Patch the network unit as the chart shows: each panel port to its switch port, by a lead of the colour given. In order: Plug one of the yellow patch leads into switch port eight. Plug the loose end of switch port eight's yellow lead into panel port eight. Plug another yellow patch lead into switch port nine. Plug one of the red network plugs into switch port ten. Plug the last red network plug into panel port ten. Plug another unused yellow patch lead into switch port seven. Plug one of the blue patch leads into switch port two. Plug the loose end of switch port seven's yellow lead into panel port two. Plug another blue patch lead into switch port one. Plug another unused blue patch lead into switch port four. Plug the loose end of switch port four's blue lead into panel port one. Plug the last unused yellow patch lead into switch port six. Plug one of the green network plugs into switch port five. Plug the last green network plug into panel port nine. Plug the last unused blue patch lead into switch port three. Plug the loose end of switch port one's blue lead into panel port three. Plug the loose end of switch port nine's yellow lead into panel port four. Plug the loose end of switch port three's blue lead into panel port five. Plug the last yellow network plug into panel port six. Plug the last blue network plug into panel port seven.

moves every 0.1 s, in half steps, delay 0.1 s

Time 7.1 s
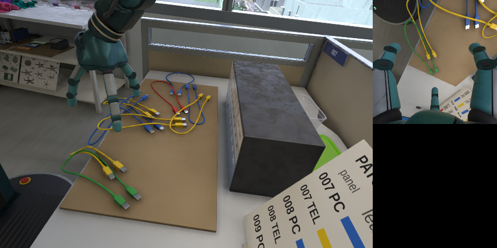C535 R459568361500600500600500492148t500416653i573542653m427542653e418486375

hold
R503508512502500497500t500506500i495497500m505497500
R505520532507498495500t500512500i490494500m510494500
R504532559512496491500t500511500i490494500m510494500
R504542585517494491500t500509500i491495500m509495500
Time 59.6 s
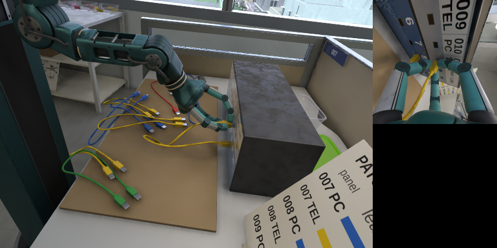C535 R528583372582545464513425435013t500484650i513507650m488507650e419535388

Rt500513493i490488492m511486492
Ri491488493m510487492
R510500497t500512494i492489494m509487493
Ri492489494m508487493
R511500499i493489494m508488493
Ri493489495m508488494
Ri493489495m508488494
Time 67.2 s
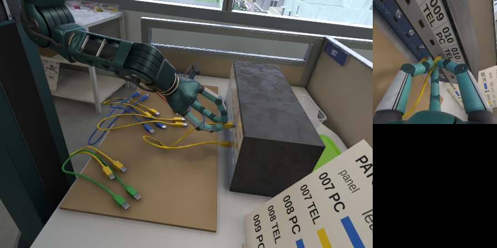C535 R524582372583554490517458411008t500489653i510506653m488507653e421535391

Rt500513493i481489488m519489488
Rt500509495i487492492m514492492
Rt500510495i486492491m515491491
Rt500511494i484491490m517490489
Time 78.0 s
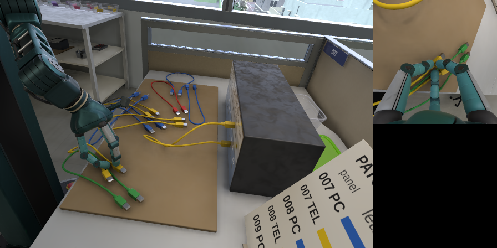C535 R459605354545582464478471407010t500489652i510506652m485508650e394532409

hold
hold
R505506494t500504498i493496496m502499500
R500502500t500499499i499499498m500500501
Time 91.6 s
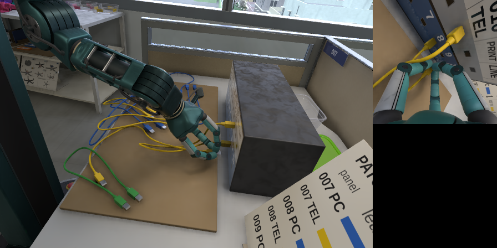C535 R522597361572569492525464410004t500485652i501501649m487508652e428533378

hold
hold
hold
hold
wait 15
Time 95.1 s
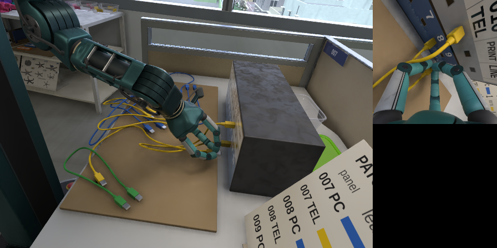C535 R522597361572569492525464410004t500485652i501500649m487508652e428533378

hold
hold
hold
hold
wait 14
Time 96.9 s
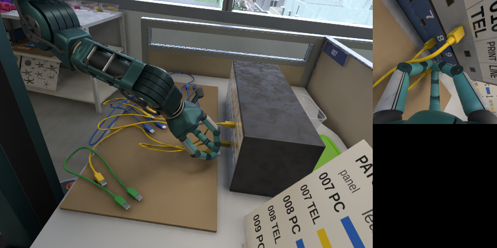C535 R522597361572569492525464410004t500485652i501500649m487508652e428533378

hold
hold
hold
hold
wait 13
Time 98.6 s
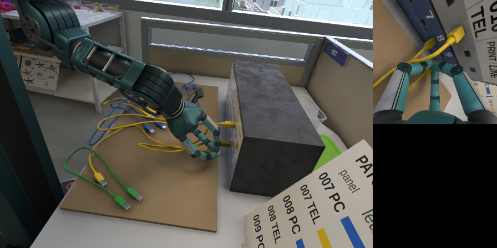C535 R522597361572569492525464410004t500485652i501500649m487508652e428533378

hold
hold
hold
hold
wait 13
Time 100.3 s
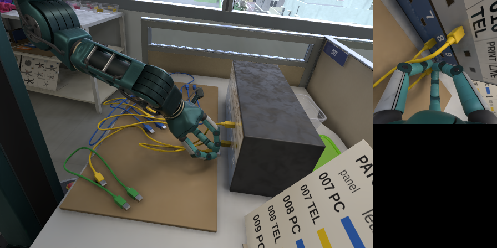C535 R522597361572569492525464410004t500485652i501500649m487508652e428533378

hold
hold
hold
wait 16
R511500499498502506500
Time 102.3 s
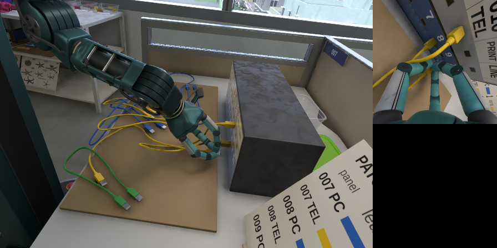C535 R522597361572569492525464410004t500485652i501500649m487508652e428533378

R521498499493504512500
R528496499490502515500
R526498500492502514500t500508497i496498497m512493494
R517498498494502508500t500510496i494497496m513492493
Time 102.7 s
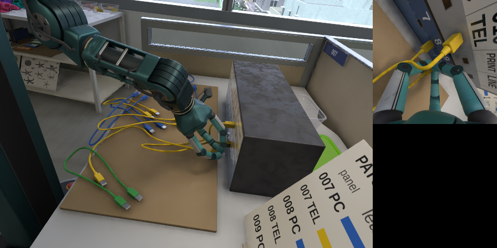C535 R526597361566574487526461412004t500485652i501500649m487508652e433531378

R506498499t500511495i493496495m515492492
Rt500512494i492496494m515491491
hold
Rt500510495i494497496m513493493
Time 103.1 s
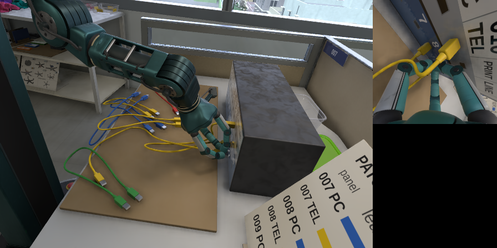C535 R528597361564575485527460412003t500485652i500500648m487507652e436530378

Rt500511495i493496495m514492492
Rt500512494m515491491
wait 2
Rt500510496i494497496m513492493
Rt500508497i497498498m511494495
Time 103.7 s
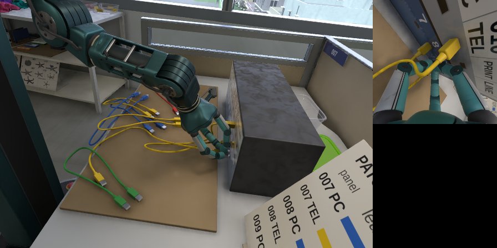C535 R528597361564575485527460412003t500485652i500500649m487507652e436530378

R500500500m511494494
R490500500
R477500497t500509496i496498497
R461498492
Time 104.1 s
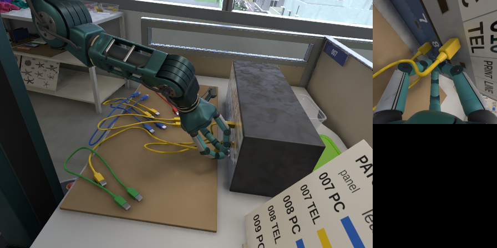C535 R527597361564575485527460412004t500485652i500500649m487507653e435531378

R450496483
R448502472503496500500
R456510465506490499500
R461516462507486501500
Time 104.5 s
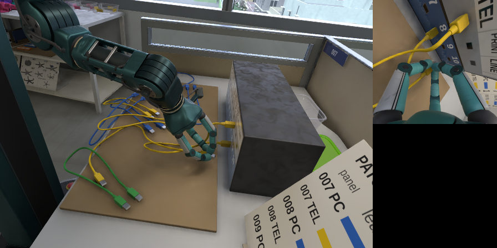C535 R517596357564575487528461412004t500485652i500500649m487507653e428533379

R464516459507486501500
R464514459507486501500
R466514463507486501500
R477518477
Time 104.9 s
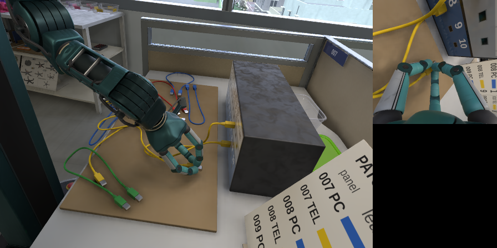C535 R509600349565576498537466413004t500485652i500500649m487507653e428532374

R489522491502498501500
R498518499500500500500
R502510501
R502504501
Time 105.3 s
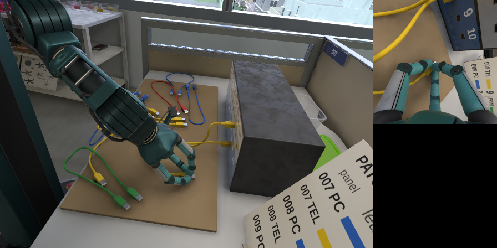C535 R506604346565576502540468414004t500485652i500500649m487507653e429531370

hold
hold
hold
Rm511494494
Rt500504499i498499499m505497498
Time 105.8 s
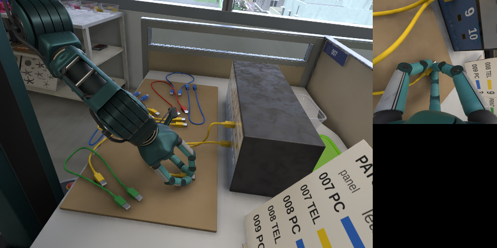C535 R506604346566576502540467414004t500485652i500500649m487507653e429531370

Rt500499500i501500500m500500501
Rm499500500
Rt500498499i502501500m499501499
Rt500498500i503502500m498501499
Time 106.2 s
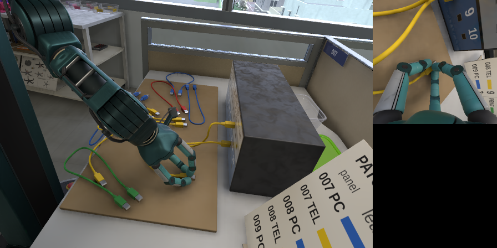C535 R506604346565576502540467414007t500483653i501501649m485508653e429531370

Rt500497500i504502501m497502500
Rt500491500i514508502m493504500
Rt500493500i516509503
Rt500496500i514508503m497502500
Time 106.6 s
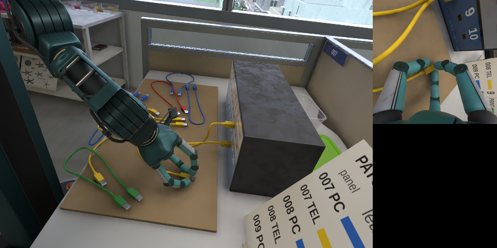C535 R506604346565576502540467414020t500477652i509505650m481511653e429531370

hold
R498492499t500498501i504502501
R497478500t500499501i500500501m501499500
R484466500i499500500
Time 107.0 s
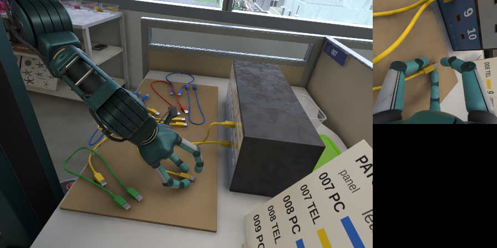C535 R506603346565576502540467414032t500475653i520511652m479512653e429531371

R464462500t500506498i493496497m507496497
R450462499t500504500i498499500m503498500
R447462499t500503499i497498499m503498499
R462468500t500506498i492496497m508496497
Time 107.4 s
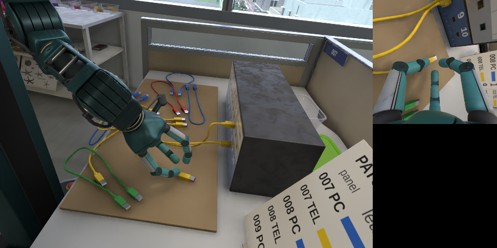C535 R498595346565576502540467414023t500479652i516509652m483510652e422533375

R483480499t500501500i501501500m499501500
Rt500499501i503502502
Rm495503502
hold
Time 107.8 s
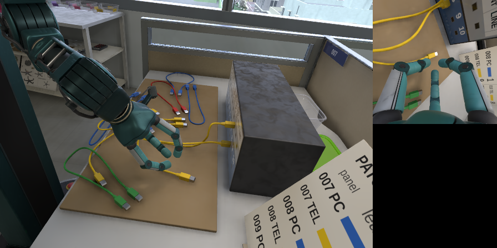C535 R494591346565576502540468414022t500480652i516509652m484510651e419534377

hold
R500498500
R500496503499506502500
R499494507499516504500
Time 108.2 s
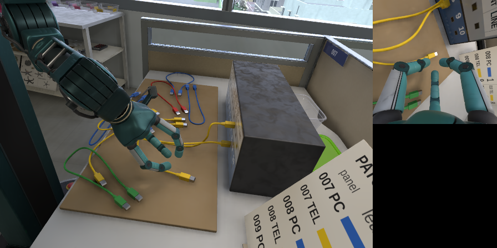C535 R494591346565576501539467414024t500480652i517510653m482510652e419534377

R497494513499526507500
R496494518501532508500
R495498516501528508500
R496502512502522507500
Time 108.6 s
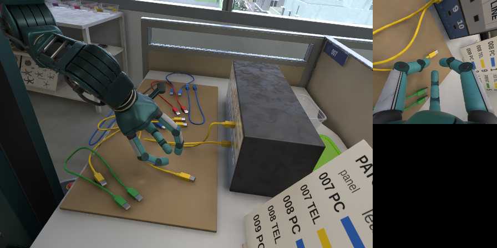C535 R494590348560579489524469408024t500480652i517510653m482510652e415535382

R497504508502514504500
R499502504500508500500
R499502502
hold
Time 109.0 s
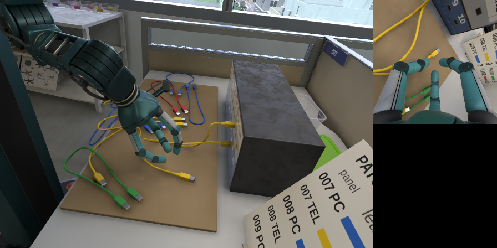C535 R493590349557581484516470406024t500480652i517510653m482510652e413535385

hold
R525526494502508501500
R547550489502514501500
R547554489502510501500
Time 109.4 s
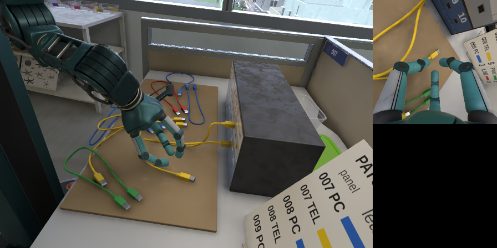C535 R496594349556581482512471405024t500480652i517510653m482510652e414535384

R532548492
R518540494
R510532497
R504516498
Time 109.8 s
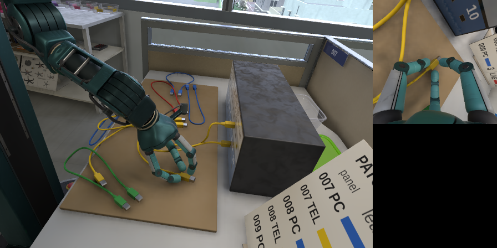C535 R503604347555581481510471405024t500480652i517510653m482510652e421534379

hold
Rt500503501i495497500m503498501
hold
Rt500504500i495497499m504498500
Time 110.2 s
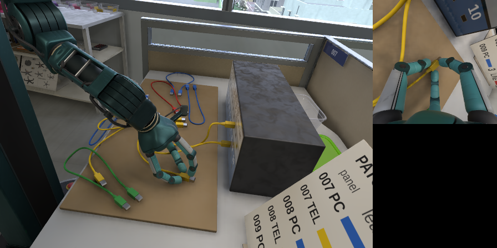C535 R503604347556581481510471405020t500482652i515509653m483510652e422534378

Rt500505500i495497500m505497500
Rt500501500i495497500m501500500
Rt500499500
Ri495497500
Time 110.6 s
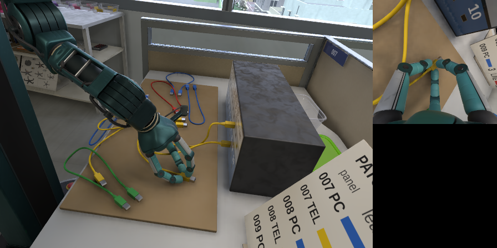C535 R503605347555581481510471405013t500484653i510506653m485508653e422534378

Rt500504498i495497497m506497497
Rt500508497i492496495m509495495
Rm509495496
R497508500t500506498
R497508500t500506497i492495495m509495496
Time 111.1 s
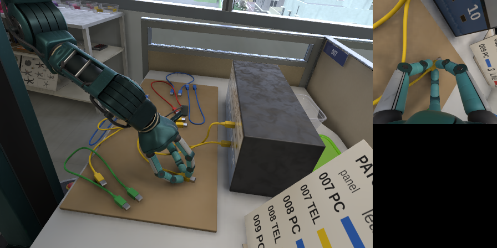C535 R503604347556581481510471405011t500485652i509505652m486508652e422534378

Rt500507497i491495495m510494495
Rt500508496i490494494m511494494
R499510502t500509496i489494494m512493494
Rt500510495i488493493m513492493
Rt500508496i491495495m511494494
hold
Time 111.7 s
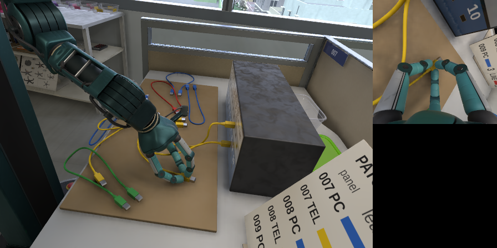C535 R503605347556580481509471405010t500485652i508505651m487508652e422534378

Rt500509496i489494494m512493494
R499506502t500510496i488493494m513492493
R499500502t500511495i487493493m514492492
R500494500t500512494i486492491m515491491
R500490500
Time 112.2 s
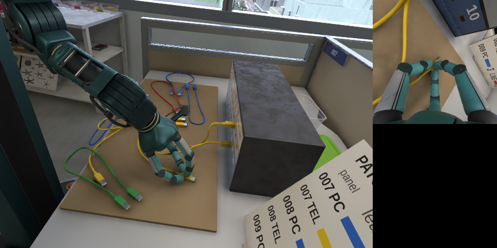C535 R503604347556581481509471405007t500485652i505503650m487508652e422534378

R499486502
R499482502t500508496i498499499m511494494
R500478500
R500476500
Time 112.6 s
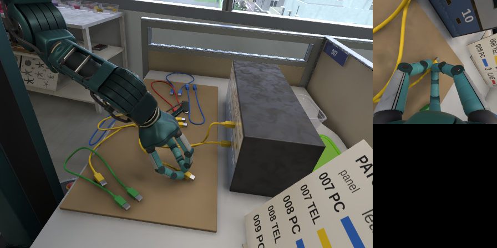C535 R503601347555581481510471405004t500485652i500500647m487508652e421534379

R504472501500498497500
R511464506499494494500
R519458515497486490500
R530458529495478483500
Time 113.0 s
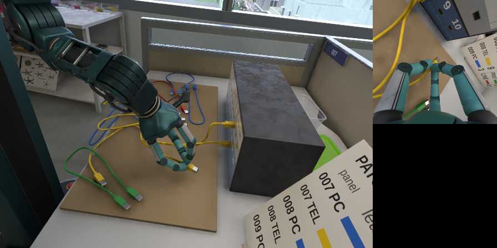C535 R505594348558580482512470405004t500485652i500500647m487508652e421534380

R540474547495474481500
R545498566495478481500
R543520562497484485500
R537536534t500509496i498499500m512493494
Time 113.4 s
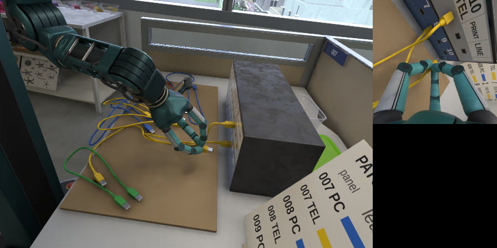C535 R514590359570571490523465409004t500485652i500500647m487508652e421534381

R528536509t500510496i497498499m513492493
R516524500t500512495i495497498m515491492
R506512499t500512494i495497497m516491491
Rt500509496i499499499m511493494
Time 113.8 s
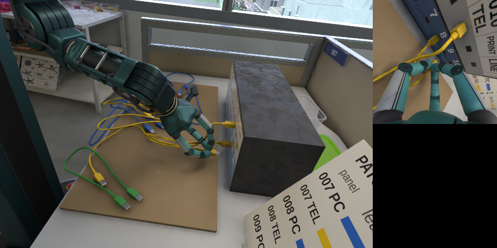C535 R519596362572569491524464410004t500485653i499500647m487508653e425534380

R500500500
hold
hold
R507500498500500497500
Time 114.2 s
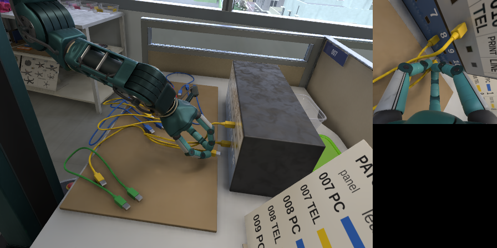C535 R519597362572569491524464410004t500485653i500500647m487508653e425533380

R514500498
R517500498499500494500
R517500498
R517500498499500494500
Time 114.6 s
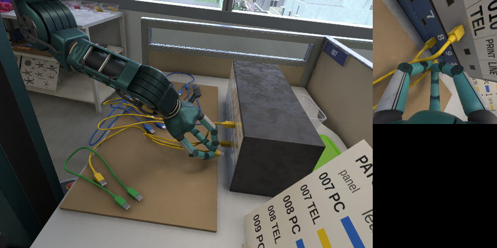C535 R521597361574567491523463410004t500485653i500500647m487508653e426533379

R517500498
R512500497
R511500499
R511500499
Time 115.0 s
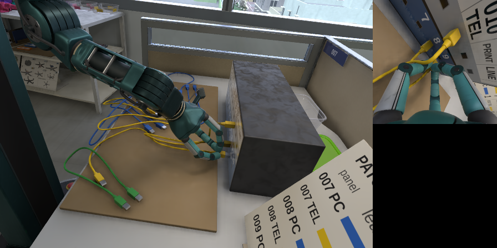C535 R525597361575566491522463410004t500485653i500500647m487508653e429532378

R511500499
R512498497t500511495i497498499m513492493
R515498497t500512494i496498498m515492492
Rt500513494i495497497m516491491
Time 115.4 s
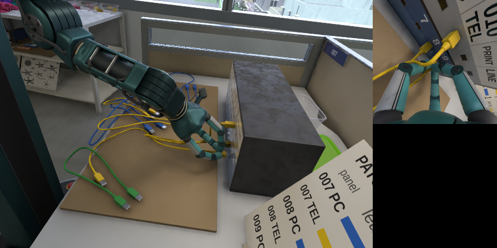C535 R526597361575566491523463410004t500485653i499500647m487508652e430532378

R514500496i495497497
hold
hold
R501500498
